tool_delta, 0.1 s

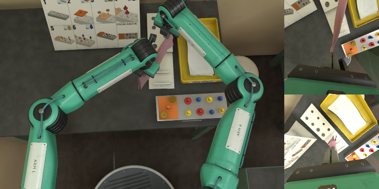R 105 1136 557, 0 100 0, 86 0 -51, 2. L 7 1136 393, 0 100 -1, 85 0 -52, 2. Base. Camera 2221, 0 97 26, 100 0 0

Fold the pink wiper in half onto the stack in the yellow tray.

R499497500499500500499 L499497500499500500498 B495493486
